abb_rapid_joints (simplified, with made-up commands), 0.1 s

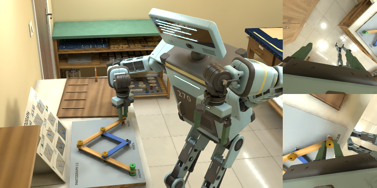R joints 71 61 -52 137 77 -104 155, 337 -262 71, 0 0 -100, -100 -7 0, 23. L joints 1 132 34 85 128 -99 18, 452 418 389, 0 0 -100, 0 -100 0, 110. Torso joints 444. Base. Camera 1245 1063 1067, -54 -70 -47, -79 61 1
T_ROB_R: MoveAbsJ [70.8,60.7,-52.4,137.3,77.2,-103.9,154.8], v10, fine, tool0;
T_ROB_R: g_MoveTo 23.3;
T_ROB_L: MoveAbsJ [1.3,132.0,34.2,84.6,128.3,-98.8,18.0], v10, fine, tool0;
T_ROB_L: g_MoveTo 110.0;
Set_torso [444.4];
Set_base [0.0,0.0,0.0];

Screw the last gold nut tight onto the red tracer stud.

T_ROB_R: MoveAbsJ [70.7,60.7,-52.5,137.2,77.0,-103.7,154.2], v10, fine, tool0;
T_ROB_R: g_MoveTo 33.3;
